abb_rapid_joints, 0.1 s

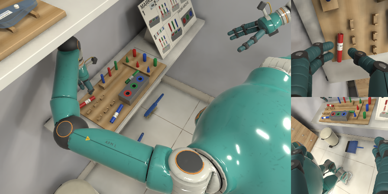R joints 4 62 92 144 -44 92 -64, 241 -290 273, 52 63 -57, 55 -76 -34, 126, tips 0 -75 146, 12 74 147, -12 74 147. L joints 105 51 -57 71 -96 102 -143, 622 183 98, 0 -1 -100, -100 9 0, 27, tips 0 25 145, 12 -19 146, -12 -19 146. Torso joints 378. Base. Camera 64 391 790, 40 -41 -82, -73 -69 -2
T_ROB_R: MoveAbsJ [3.9,62.4,91.8,143.8,-44.3,91.7,-64.2], vmax, fine, tool0;
T_ROB_R: g_MoveTo 126.1;
T_ROB_R: Set_thumb [0.0,-74.9,145.6];
T_ROB_R: Set_index [11.5,73.6,146.7];
T_ROB_R: Set_middle [-11.5,73.6,146.7];
T_ROB_L: MoveAbsJ [105.3,50.7,-56.7,70.9,-96.0,102.1,-142.8], vmax, fine, tool0;
T_ROB_L: g_MoveTo 26.6;
T_ROB_L: Set_thumb [0.0,24.8,144.9];
T_ROB_L: Set_index [11.5,-19.0,145.9];
T_ROB_L: Set_middle [-11.5,-19.0,145.9];
Set_torso [377.8];
Set_base [0.0,0.0,0.0];

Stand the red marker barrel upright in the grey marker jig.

T_ROB_L: MoveAbsJ [105.3,50.8,-56.6,71.1,-96.0,102.0,-142.6], vmax, fine, tool0;
T_ROB_L: g_MoveTo 28.2;
T_ROB_L: Set_thumb [0.0,23.5,146.0];
T_ROB_L: Set_index [11.5,-23.0,146.9];
T_ROB_L: Set_middle [-11.5,-23.0,146.9];
